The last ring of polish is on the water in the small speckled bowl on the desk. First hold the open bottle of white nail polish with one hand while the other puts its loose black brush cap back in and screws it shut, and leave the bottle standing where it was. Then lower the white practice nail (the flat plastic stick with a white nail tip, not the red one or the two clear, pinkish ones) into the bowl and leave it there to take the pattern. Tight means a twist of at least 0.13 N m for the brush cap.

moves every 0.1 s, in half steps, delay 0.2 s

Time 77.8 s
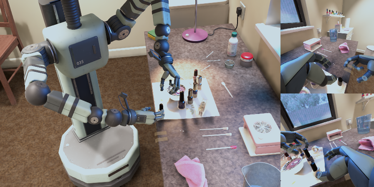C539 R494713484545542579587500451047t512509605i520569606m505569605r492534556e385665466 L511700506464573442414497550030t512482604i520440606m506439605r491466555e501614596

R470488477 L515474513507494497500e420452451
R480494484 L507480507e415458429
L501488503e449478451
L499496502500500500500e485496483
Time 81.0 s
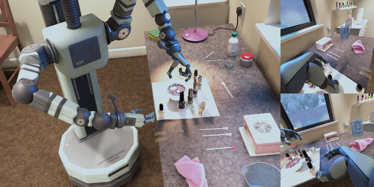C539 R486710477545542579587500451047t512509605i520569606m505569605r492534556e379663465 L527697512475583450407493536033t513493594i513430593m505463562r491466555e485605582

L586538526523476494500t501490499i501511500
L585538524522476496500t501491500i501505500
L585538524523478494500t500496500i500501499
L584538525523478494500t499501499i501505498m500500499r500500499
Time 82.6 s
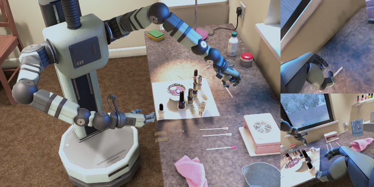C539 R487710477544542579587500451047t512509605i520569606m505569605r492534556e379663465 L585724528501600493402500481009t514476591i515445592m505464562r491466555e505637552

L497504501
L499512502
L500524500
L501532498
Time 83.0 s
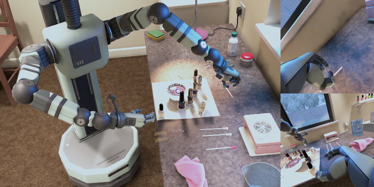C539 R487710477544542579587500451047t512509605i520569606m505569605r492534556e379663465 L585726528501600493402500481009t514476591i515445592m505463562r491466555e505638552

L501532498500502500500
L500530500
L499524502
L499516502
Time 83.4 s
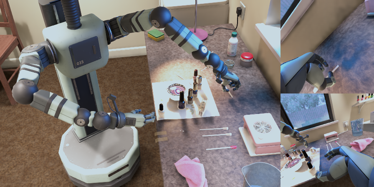C539 R487710477544542579587500451047t512509605i520569606m505569605r492534556e379663465 L586734528501600493402500482009t514476591i515445592m505463562r491466555e507643551

L498512503
L497506501
hold
L497500501
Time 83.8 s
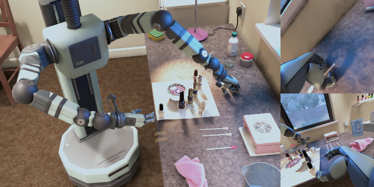C539 R487710477544542579587500451047t512509605i520569606m505569605r492534556e379663465 L586736528501600493402500482009t514476591i515445592m505463562r491466555e508645550

hold
hold
L497502501t500501500
hold
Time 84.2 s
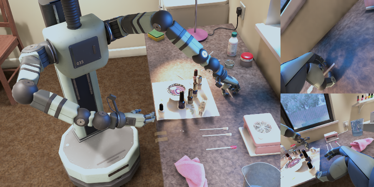C539 R486710477544542579587500451047t512509605i520569606m505569605r492534556e379663465 L586737528501600493402500482009t514476591i515445592m505463562r491466555e508645550

hold
hold
L497502501t500497500i500503500
Lt500495500i500504500
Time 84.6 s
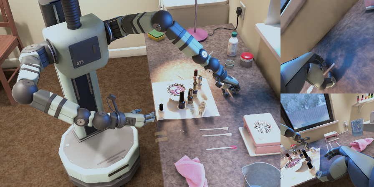C539 R486710477544542579587500451047t512509605i520569606m505569605r492534556e379663465 L586737528501600493402500482009t514476590i515445591m505463562r491466555e508645550

Li500504500
Li500504501
Li500504501
Li500504501
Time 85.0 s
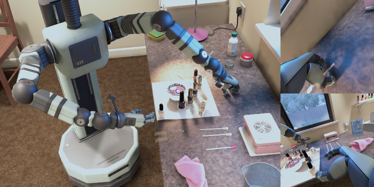C539 R486710477544542579587500451047t512509605i520569606m505569605r492534556e379663465 L586737528501600493402500482003t514472590i515449591m505464562r491466555e508645550

Lt500498500i500505500
Lt500497500i501505500
Lt500496500i501504500
Lt500501500i500499500
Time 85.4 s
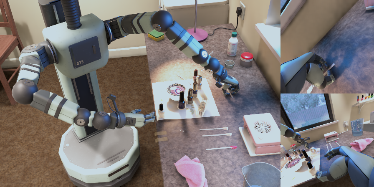C539 R486710477544542579587500451047t512509605i520569606m505569605r492534556e379663465 L586737528501600493402500482000t515470590i516454591m505464562r491466555e508645550

Lt500499499i500502499m500500499
Lt500497498i500504498m500500497r500500498
hold
Lm500500497r500500497
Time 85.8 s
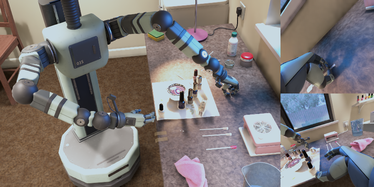C539 R486710477544542579587500451047t512509605i520569606m505569605r492534556e379663465 L586737528501600493402500482000t514470590i516455591m505464562r491466555e508645550

Lm500500497
Lr500500498
hold
Lm500500497r500500498
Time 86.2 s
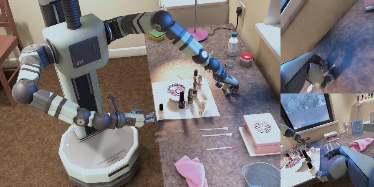C539 R486710477544542579587500451047t512509605i520569606m505569605r492534556e379663465 L586737528501600493402500482000t514470590i516455591m505463558r492466552e508645550

L498498503
L498494503
L499490502m500499499r500499499
L497482501
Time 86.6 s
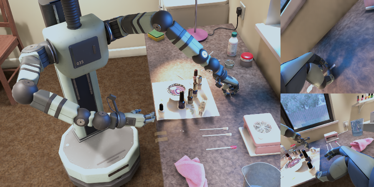C539 R487710477544542579587500451047t512509605i520569606m505569605r492534556e379663465 L586737528501600493402500482000t514470590i516455591m505463555r492466550e508645550

L497476501
L496468502
L494460501t501496498r500499499
L488448499498504499500
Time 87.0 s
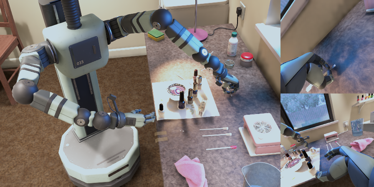C539 R487710477544542579587500451047t512509605i520569606m505569605r492534556e379663465 L586733528501600493402500482000t514470590i516455592m505462554r491465549e507641551

L484438499497508501500
L477430499496510502500
L469426499496510502500
L463432497496514502500
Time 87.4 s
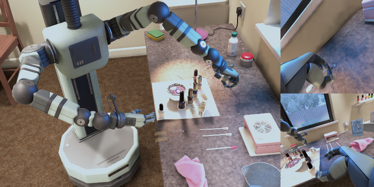C539 R487710477544542579587500451047t512509605i520569606m505569605r492534556e379663465 L584721528500600491401499486000t514470590i516455592m505462554r491464548e503631555

L455446496493518503500
L446464495491522503500
L436480495489528505500e474462528
L430492494488530507500e478468529
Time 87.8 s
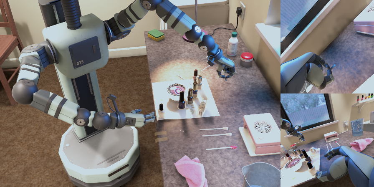C539 R486710477544542579587500451047t512509605i520569606m505569605r492534556e379663465 L575708527498599487400497498000t514470590i516455592m505462554r491464548e496619562

L425498493488532507500e485472533
L423500492488534507500e490476537
L422502494488532504500e493480536
L423502492488532504500
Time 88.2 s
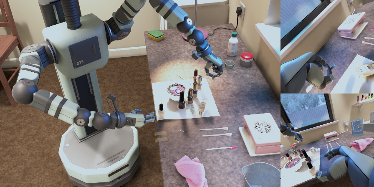C539 R486710477544542579587500451047t512509605i520569606m505569605r492534556e379663465 L559707525489597480403494522000t514470590i516455592m505462554r491464548e491612569

L423500492488532507500
L425500493488532507500
L425502493488532507500
L423502492487534505500
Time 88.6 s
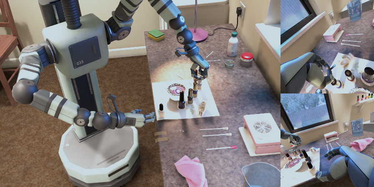C539 R486710477544542579587500451047t512509605i520569606m505569605r492534556e379663465 L542707523481595475411494545000t514470590i516455592m505462554r491464548e490609577

L423502492487534505500
L425500493489532505500
L423500492489532505500
L428502492488530507500
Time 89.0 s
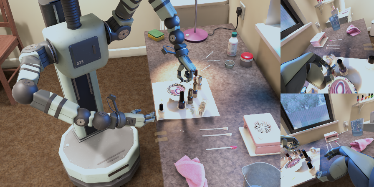C539 R487710477544542579587500451047t512509605i520569606m505569605r492534556e379663465 L525708521470592473426496567000t514470590i516455592m505462554r491464548e492608584

L437502494489528505500
L450500495492522504500
L465500498495514504500
L479498498496508502500
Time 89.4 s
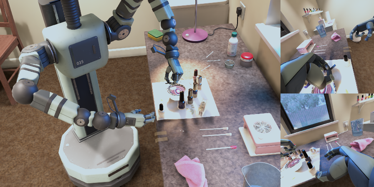C539 R487710477544542579587500451047t512509605i520569606m505569605r492534556e379663465 L510708519461588473442499582000t514470590i516455592m505462554r491464548e495610587

hold
hold
L499500502
hold
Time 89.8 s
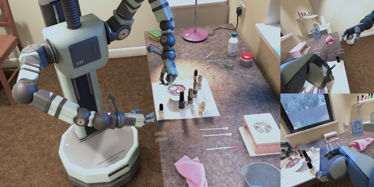C539 R487710477544542579587500451047t512509605i520569606m505569605r492534556e379663465 L507708519459587473447500585000t514470590i516455592m505462554r491464548e496610588

L498502503
L499508504499500502500
L501516506498498503500
L504526508496498507500
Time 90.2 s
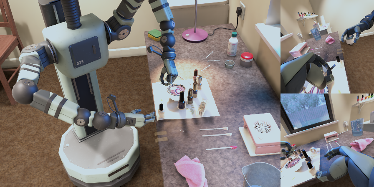C539 R486710477544542579587500451047t512509605i520569606m505569605r492534556e379663465 L507708519458587473447500584000t514470590i516455592m505462554r491464548e497611588

L504528508496498507500
L504526508497498505500
L504522505
L504520505
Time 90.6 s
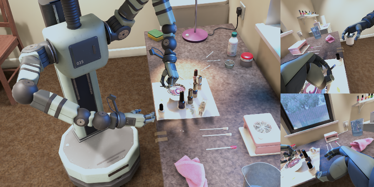C539 R487710477544542579587500451047t512509605i520569606m505569605r492534556e379663465 L508714520455584470445500584000t514470590i516455592m505462554r491464548e504616588

L504518505
L504518505
L502516504
L502516504
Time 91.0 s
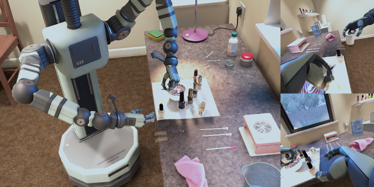C539 R487710477544542579587500451047t512509605i520569606m505569605r492534556e379663465 L509719521455584470445500584000t514470590i516455592m505462554r491464548e508620588

L502512504
L501508503
L501504503
hold
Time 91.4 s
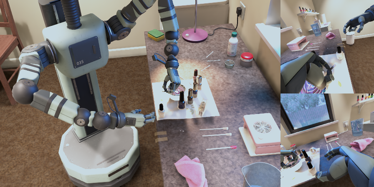C539 R487710477544542579587500451047t512509605i520569606m505569605r492534556e379663465 L510722522455584470445500584000t514470590i516455592m505462554r491464548e510622587

hold
hold
Lt501498500i501502499
Lt499500500i500501500
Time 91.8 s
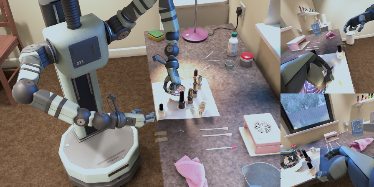C539 R487710477544542579587500451047t512509605i520569606m505569605r492534556e379663465 L510723522455584470445500584000t514470590i516455592m505462554r491464548e510622587

Lt500501500i500499500
hold
Lt500502500i499498500
Lt500505500i499493500m500501504r500501503
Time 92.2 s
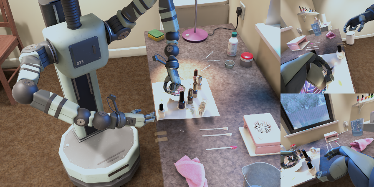C539 R487710477544542579587500451047t512509605i520569606m505569605r492534556e379663465 L510722522455584470445500584000t514470590i516455592m505462554r491464548e510622587

Li499493500m500502504r500502505
Lt500503500m500501504r500501505
Lm500500505r500501504
Li500499500
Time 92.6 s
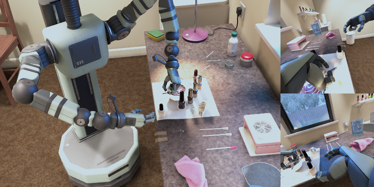C539 R487710477544542579587500451047t512509605i520569606m505569605r492534556e379663465 L510722522455584470445500584006t514475590i515448592m505464558r492466552e510622587

L497498501
L497494501t500499500r500500501
L496488499
L494480498
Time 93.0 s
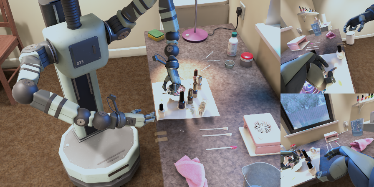C539 R487710477544542579587500451047t512509605i520569606m505569605r492534556e379663465 L510722522455584470445500584007t514475590i515447592m505464562r492467555e510622587

L492472497
L489462495
L484454492t500504500i499496500
L479446488t500508502i499493500
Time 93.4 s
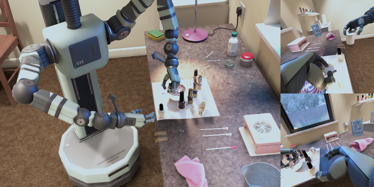C539 R487710477544542579587500451047t512509605i520569606m505569605r492534556e379663465 L509718521455584470445500584006t514474590i515447592m505464562r492467555e505618588

L476444486t500507500
L476450489
L481460492
L487472494i500499500
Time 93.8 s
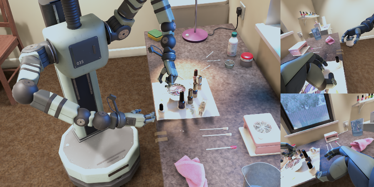C539 R486710477544542579587500451047t512509605i520569606m505569605r492534556e379663465 L505706519455584470445500584016t514481591i514440592m505464562r492467555e496610590

L493484496
hold
L499498502
hold
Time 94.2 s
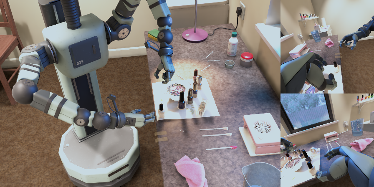C539 R486710477544542579587500451047t512509605i520569606m505569605r492534556e379663465 L503701517455584470445500584018t514482590i514439592m505464562r492467555e492608590

hold
hold
hold
hold
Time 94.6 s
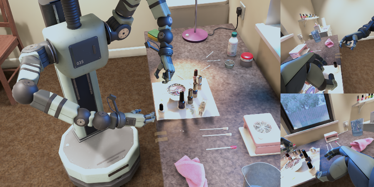C539 R487710477544542579587500451047t512509605i520569606m505569605r492534556e379663465 L503701517455584470445500584018t514482590i514439592m505464562r492467555e492608591

hold
hold
hold
hold
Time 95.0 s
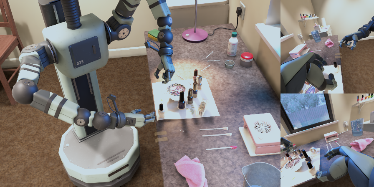C539 R487710477544542579587500451047t512509605i520569606m505569605r492534556e379663465 L503701517455584470445500584018t514482590i514439592m505464562r492467555e492608591

hold
hold
hold
hold
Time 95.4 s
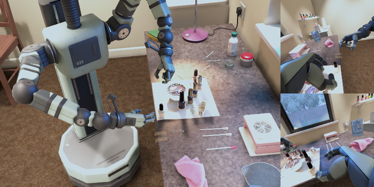C539 R486710477544542579587500451047t512509605i520569606m505569605r492534556e379663465 L503701517455584470445500584018t514482590i514439592m505464562r492467555e492608591

hold
hold
hold
hold
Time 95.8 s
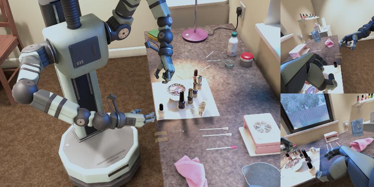C539 R486710477544542579587500451047t512509605i520569606m505569605r492534556e379663465 L503701517455584470445500584018t514482590i514439592m505464562r492467555e492608591

done
